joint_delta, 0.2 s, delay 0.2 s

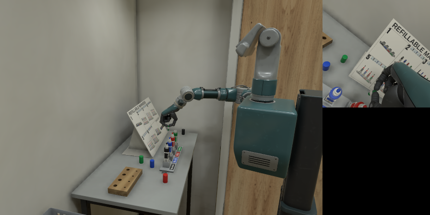R joints 83 73 -82 109 75 -59 24, 544 -280 176, -2 0 -100, 97 25 -2, 0, tips 18 35 107, 19 53 108, 6 45 65, -10 43 58, -22 41 52. Torso joints 677. Base. Camera 1 799 617, 46 -85 -26, -88 -48 1

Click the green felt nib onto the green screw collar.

R513563478424595535341500t501505498i500495497m500500499r499500499l500500499 B500500500
